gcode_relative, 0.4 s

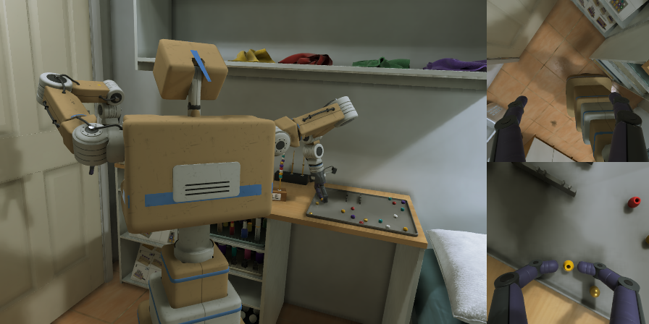R 170 -634 6, -9 -28 -96, -95 31 0, 26, tips 0 -22 130, 0 21 130. L 409 216 137, 0 0 -100, 0 -100 0, 126, tips 0 75 146, 0 -74 147. Base. Camera -936 276 521, 88 -41 -25, -41 -91 5

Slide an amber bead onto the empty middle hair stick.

T1 G91 G1 X0.0 Y0.0 Z0.0 A0.0 B0.0 C0.0 S11.7
T1 M100 (thumb) 0.0 4.1 0.0
T1 M100 (index) 0.0 -6.2 0.0
